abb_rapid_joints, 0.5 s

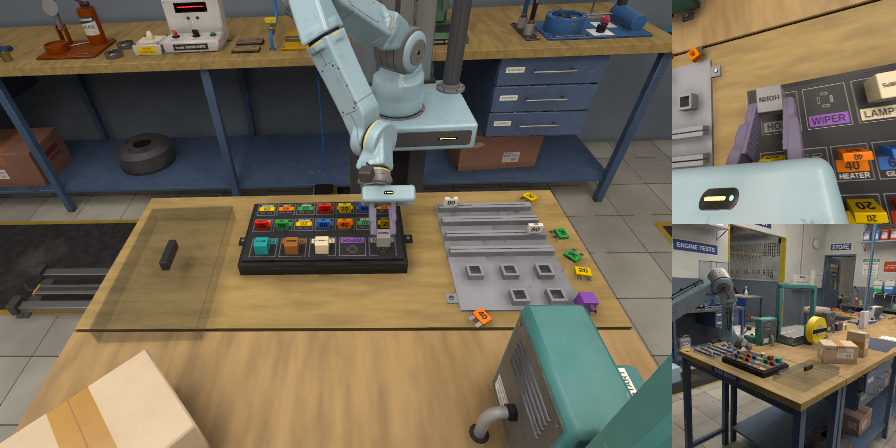R joints 44 53 40 124 21 -49 152, 617 -103 937, 82 -2 -58, -2 -100 0, 25. Torso joints 585. Base. Camera 1219 -158 1485, -75 -3 -66, 0 100 -5
MoveAbsJ [44.3,53.1,39.7,124.3,21.3,-49.1,152.3], vmax, fine, tool0;
g_MoveTo 25.4;
Set_torso [584.8];
Set_base [0.0,0.0,0.0];

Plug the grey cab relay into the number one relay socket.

MoveAbsJ [44.5,53.7,39.9,124.4,21.4,-50.0,152.3], vmax, fine, tool0;
g_MoveTo 15.5;
Set_base [0.0,-0.1,0.0];
